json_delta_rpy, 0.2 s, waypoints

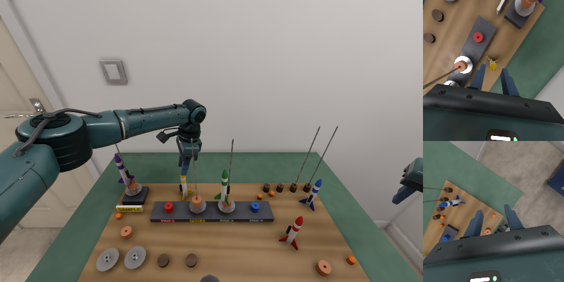R 347 -467 232, 18 -18 -97, -71 -71 0, 47. L 551 96 161, -9 23 -97, 95 32 -1, 34. Base. Head 0 35. Camera 117 -1 577, 82 -1 -57, -1 -100 0

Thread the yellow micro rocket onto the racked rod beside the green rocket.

{"right": {"position": {"x": 0.1, "y": 0.1, "z": 0.0}}, "left": {"position": {"x": 0.4, "y": 0.0, "z": -21.4}}, "base": {"forward": -0.1, "left": 0.1, "turn_left": 0.0}}
